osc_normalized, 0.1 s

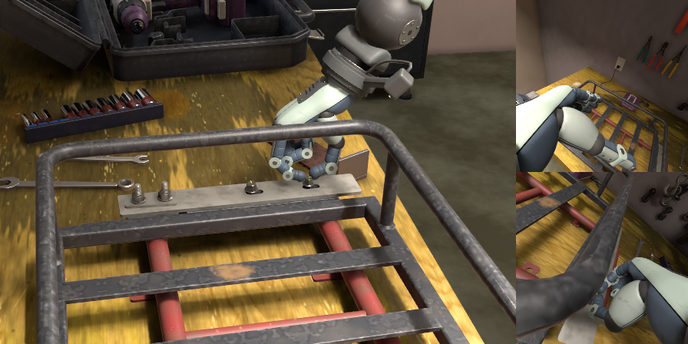R 523 -142 976, 3 21 -98, 83 -55 -9, 0, tips 13 30 90, 16 46 92, 6 37 53, -9 37 46. L 517 160 1351, 33 -78 -53, -86 -48 17, 81, tips 13 10 103, 18 -89 104, 3 -89 105, -11 -90 102. Camera 1046 505 1470, -50 -71 -50, -83 56 2

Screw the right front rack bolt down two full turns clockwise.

[0.001, 0.001, 0.002, 0.000, 0.000, 0.000, 0.94, 0.002, -0.011, -0.001, 0.000, 0.016, -0.002, 0.000, 0.000, 0.000, 0.000, 0.000, 0.000, 0.000, 0.000, 0.000, 0.000, 0.000, 0.000, -1.00, 0.000, 0.000, 0.000, 0.000, 0.000, 0.000, 0.000, 0.000, 0.000, 0.000, 0.000, 0.000]
